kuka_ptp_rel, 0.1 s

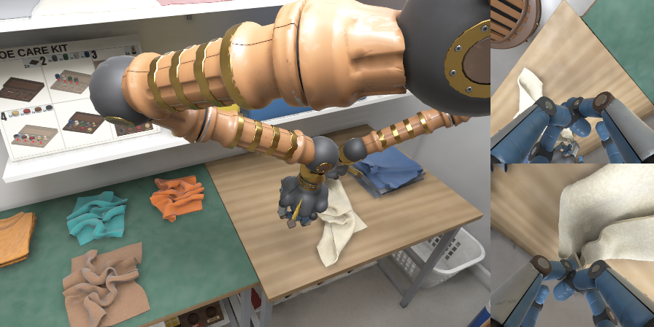R joints 35 52 -121 73 6 -46 3, 743 -138 66, 61 0 -79, 0 100 0, 2, tips 0 -3 175, -21 0 142, 0 18 179, -72 0 179. L joints 45 74 -139 127 31 -68 15, 429 155 218, 21 -1 -98, 1 100 0, 0, tips 0 1 172, -21 0 142, 0 -13 177, -72 0 179. Torso joints 665. Base. Camera -87 507 920, 72 -27 -64, -35 -94 1

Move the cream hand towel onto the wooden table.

R: PTP_REL {A1 -0.03, A2 0.00, A3 0.02, A4 -0.06, A5 0.04, A6 0.04, A7 -0.02}
R: GRIP(0.0)
R: SET_thumb({thumb_x 0.0, thumb_y -6.6, thumb_z 4.3})
R: SET_middle({middle_x -0.7, middle_y 4.9, middle_z 2.1})
L: PTP_REL {A1 -0.02, A2 0.01, A3 0.02, A4 -0.03, A5 0.05, A6 0.03, A7 -0.02}
